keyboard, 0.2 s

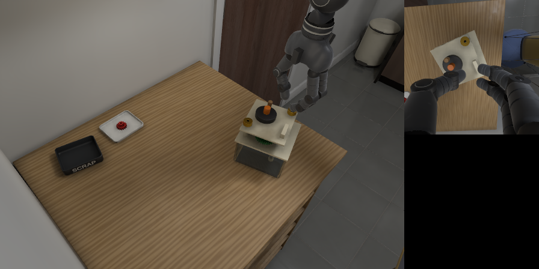R 243 495 576, -1 100 0, 61 1 -79, 21, tips 0 -23 177, 15 21 178, -15 21 178. Base. Camera 754, 2 74 67, 100 -3 0

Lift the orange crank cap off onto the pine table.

> a3 f1
